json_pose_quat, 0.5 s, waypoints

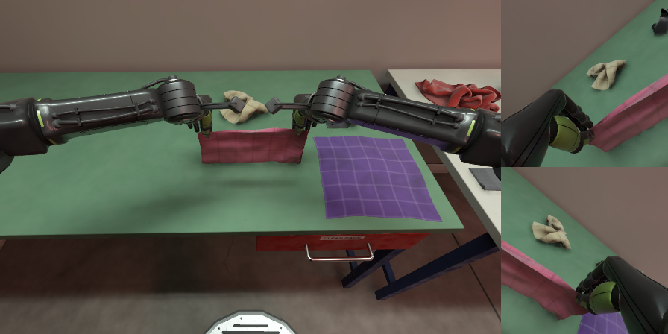R 582 -124 960, 13 1 -99, 99 3 13, 0, tips 15 39 125, 21 52 126, 4 51 125, -13 47 122, -28 49 109. L 579 118 959, 12 1 -99, -99 -3 -12, 0, tips 15 -33 125, 21 -49 125, 4 -49 126, -13 -47 122, -28 -48 109. Base. Head 0 52. Camera 100 0 1404, 62 0 -79, 0 -100 0
{"right": {"position": [0.582, -0.124, 0.960], "rotation": [0.042, 0.696, 0.715, 0.048], "gripper": 0.000, "thumb": [0.015, 0.039, 0.125], "index": [0.021, 0.052, 0.126], "middle": [0.004, 0.051, 0.125], "ring": [-0.013, 0.047, 0.122], "little": [-0.028, 0.049, 0.109]}, "left": {"position": [0.579, 0.118, 0.959], "rotation": [0.045, -0.717, 0.695, -0.038], "gripper": 0.000, "thumb": [0.015, -0.033, 0.125], "index": [0.021, -0.049, 0.125], "middle": [0.004, -0.049, 0.126], "ring": [-0.013, -0.047, 0.122], "little": [-0.028, -0.048, 0.109]}, "base": [0.000, 0.000, 0.000], "head": [0.004, 0.900]}

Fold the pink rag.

{"right": {"position": [0.538, -0.125, 0.932], "rotation": [0.054, 0.695, 0.714, 0.062], "thumb": [0.016, 0.057, 0.119], "index": [0.020, 0.039, 0.121], "middle": [0.004, 0.047, 0.123], "little": [-0.028, 0.050, 0.109]}, "left": {"position": [0.534, 0.117, 0.931], "rotation": [0.058, -0.716, 0.694, -0.054], "thumb": [0.017, -0.050, 0.119], "index": [0.020, -0.039, 0.121], "middle": [0.004, -0.044, 0.124]}, "head": [0.003, 0.900]}
